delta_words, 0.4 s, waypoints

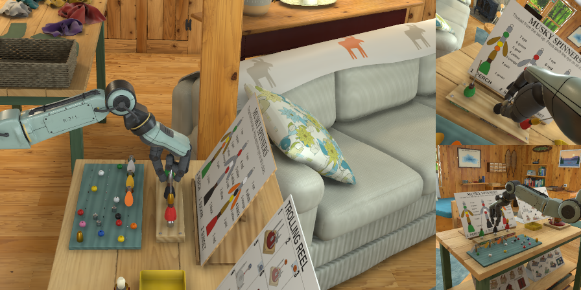R -76 880 1542, 0 100 6, 100 0 7, 8, tips 19 36 149, 21 72 150, 8 53 80, -13 50 71. Camera 1865, 2 45 89, 100 -5 0

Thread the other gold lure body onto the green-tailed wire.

R up 5 open 5t500497500i499506500m500500506r500498507
